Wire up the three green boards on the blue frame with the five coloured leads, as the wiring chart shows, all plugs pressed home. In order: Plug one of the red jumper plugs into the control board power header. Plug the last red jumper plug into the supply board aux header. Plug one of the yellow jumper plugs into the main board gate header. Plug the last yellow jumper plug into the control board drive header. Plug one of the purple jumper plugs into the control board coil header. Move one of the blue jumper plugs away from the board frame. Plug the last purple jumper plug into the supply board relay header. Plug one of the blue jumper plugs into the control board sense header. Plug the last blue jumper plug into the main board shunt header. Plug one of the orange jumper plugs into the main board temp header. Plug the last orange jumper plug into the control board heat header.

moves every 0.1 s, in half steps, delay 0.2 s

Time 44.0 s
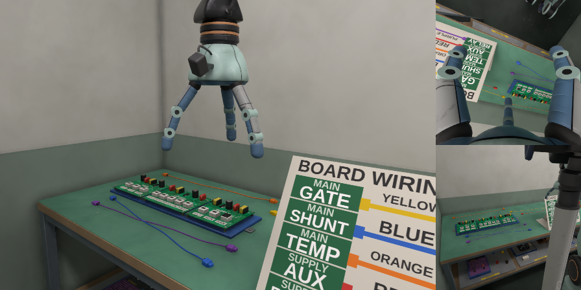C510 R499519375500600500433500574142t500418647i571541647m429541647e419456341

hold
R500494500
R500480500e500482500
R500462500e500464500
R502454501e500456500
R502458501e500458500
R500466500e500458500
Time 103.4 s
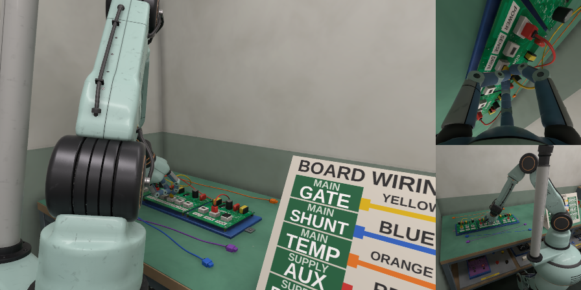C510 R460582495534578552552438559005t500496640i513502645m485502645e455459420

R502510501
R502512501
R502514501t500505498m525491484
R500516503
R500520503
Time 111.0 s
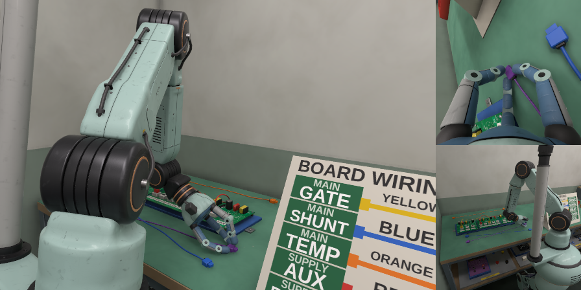C510 R507593428570562465445579528015t500486646i515507647m485507646e469470430

Rt500516489i463484467m537484468
R500498500m537484468
R500494500t500514490i462485467
R500486500m537485468
R500478500
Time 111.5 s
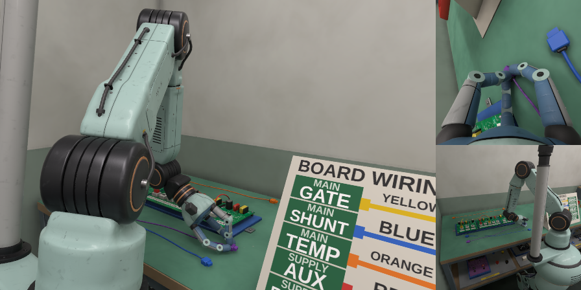C510 R507593428570562465445579527004t500497639i513502645m486503644e469470430

R500474500
R500472500
R500470500
R500480500
R500494500t500514491i462486466m538486468
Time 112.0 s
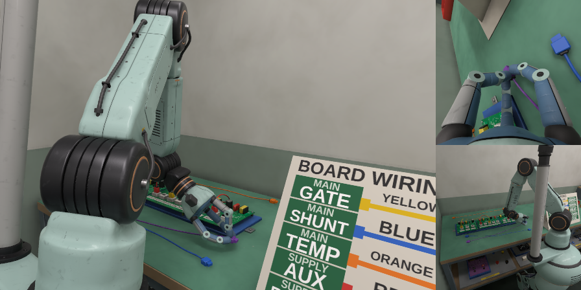C510 R507587428570562465445579527004t500497639i513502645m486502644e469465426

hold
hold
R500498500492498507500
R498498499481498516500
R498498499469498524500t500513491i461486466m539486467
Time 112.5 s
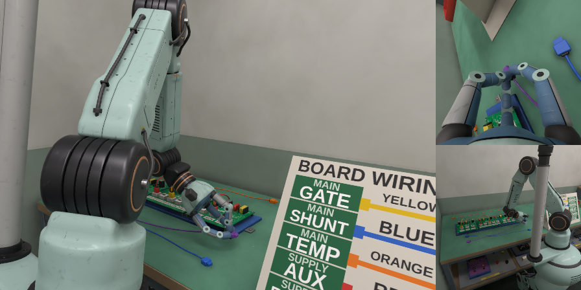C510 R507585428570562465445579527004t500498639i513502645m486503644e468464424

R498498499463498530500
R497500498460498533500
R497502498459498534500
R497504498458496533500t500512492i460487465m539486466
R498506499458496533500
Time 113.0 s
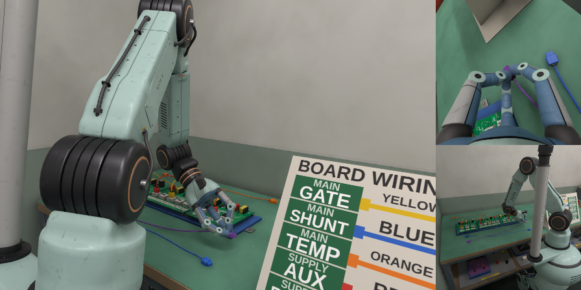C510 R506584427555564446425566502004t500498639i513503645m486503644e473466425

R500508500458498533500
R500508500458498533500
R500510500458496533500
R502510501462496531500
R502508501468498526500t500511493i460487464m540486465
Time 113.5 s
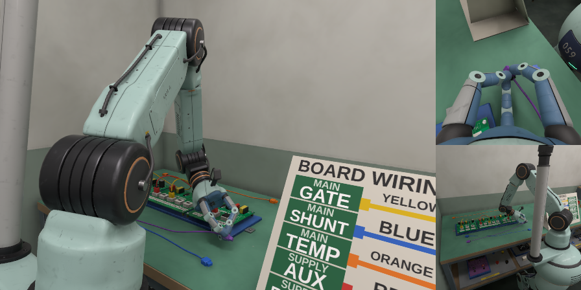C510 R505585427539554426410539481004t500498639i513503645m486503644e477475432

R500506500476498519500
R500508500486498512500
R500510500494500505500
R500506500497500500500
Rt500510493i459487463m540486464
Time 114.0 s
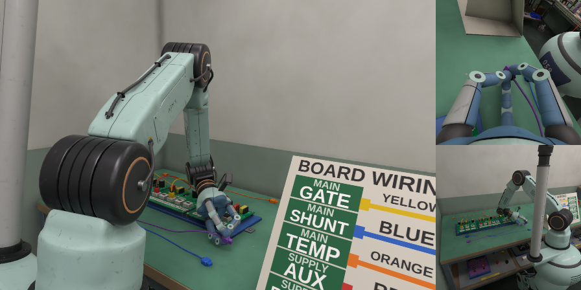C510 R505587426531540414405512471004t500498639i513503645m486503644e480486439

hold
hold
Rt500505497i477490485m523491485
Rt500500501i499500500m501500500
Rt500498500i502501500m498501500
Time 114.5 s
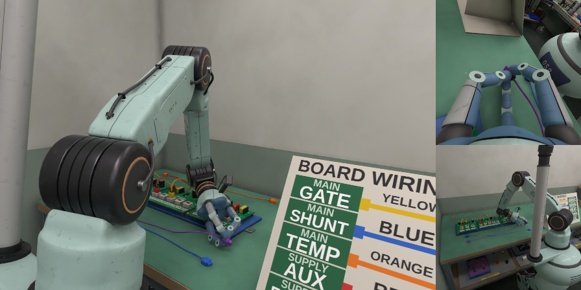C510 R505588426531539413405512471004t500498639i513503645m486503644e480488439

Rt500496500i503502500m497502500
Rt500489502i505505500m495505500
Rt500484505i506507500m494508501
Rt500486506i504506501m497506502
Rt500491504i502504501m498505501
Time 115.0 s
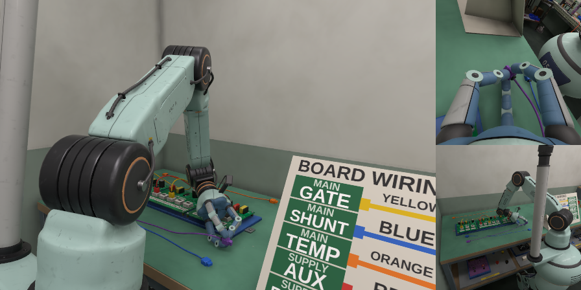C510 R505588426531539413405512471013t500492640i517505645m482505645e480487439

Rt500495502m498504501
R500498500t500497501m498504501
R500494500i500501500m497503501
R498490499m497502501
R500482500m499500500
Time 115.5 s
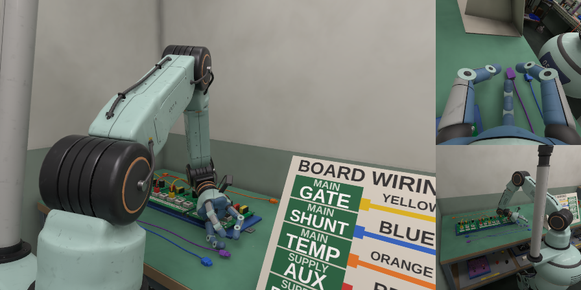C510 R505588426531539413405512471031t500477646i521511646m480512646e480487439

R500474500m501499500
R499466502504500495500
R494462501512500487500m501499500
R490462503521500476500
R482464507529502464500
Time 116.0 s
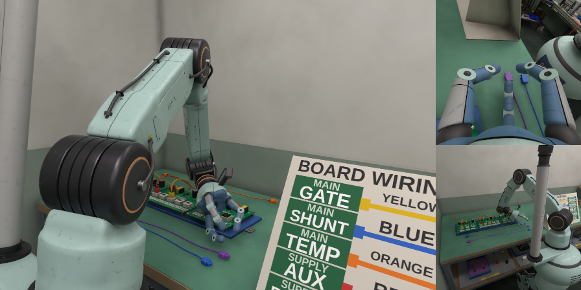C510 R505582427532540414405513471032t500476646i521512646m479513647e480482437

R476470509536502459500
R472476511538502456500
R469482512538502456500
R465486514538502456500
R466492512535502456500
